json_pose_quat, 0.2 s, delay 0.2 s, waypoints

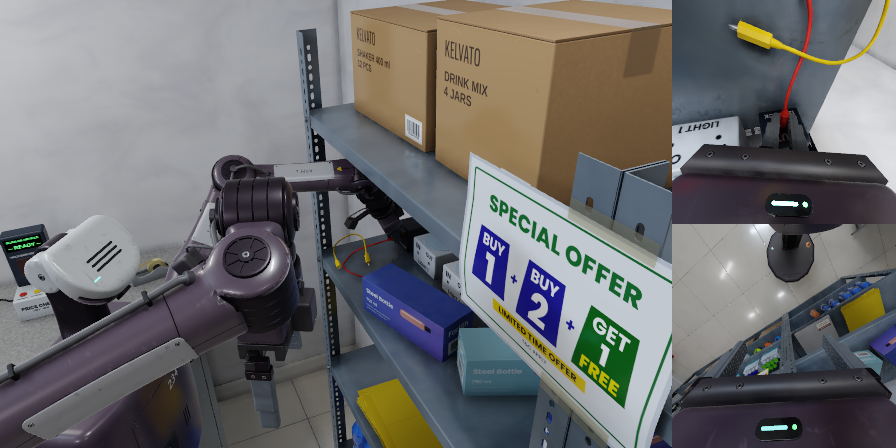R 360 -102 1575, 0 0 -100, 0 100 0, 110. L 461 702 1296, 25 43 -87, -44 85 29, 12. Base. Camera 505 -537 2012, -14 87 -48, 99 13 -6
{"right": {"position": [0.360, -0.102, 1.575], "rotation": [0.000, 0.000, -1.000, 0.000], "gripper": 0.110}, "left": {"position": [0.461, 0.702, 1.296], "rotation": [0.171, -0.201, 0.946, 0.190], "gripper": 0.012}, "base": [0.000, 0.000, 0.000]}

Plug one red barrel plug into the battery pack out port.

{"right": {"position": [0.362, -0.101, 1.575]}, "left": {"position": [0.469, 0.706, 1.296], "rotation": [0.177, -0.199, 0.944, 0.195], "gripper": 0.000}}
